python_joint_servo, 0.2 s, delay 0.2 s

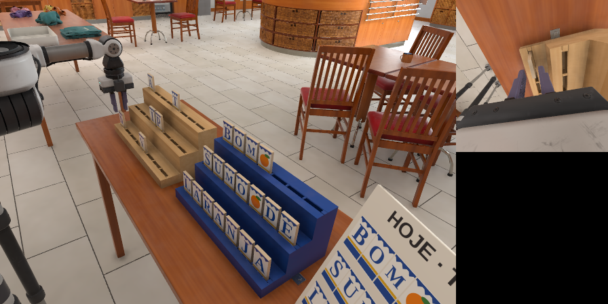R joints -101 88 90 98 91 90 93, 563 412 108, 0 0 -100, 100 0 0, 26. Torso joints 661. Base. Camera 269 -709 592, 49 69 -52, 82 -57 2
arm.servo_j([-1.765, 1.544, 1.571, 1.718, 1.597, 1.576, 1.618])
arm.gripper.move(0.026)
torso.move(0.661)
base.move(0.000, 0.000, 0.000)

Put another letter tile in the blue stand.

arm.servo_j([-1.763, 1.503, 1.623, 1.706, 1.645, 1.529, 1.623])
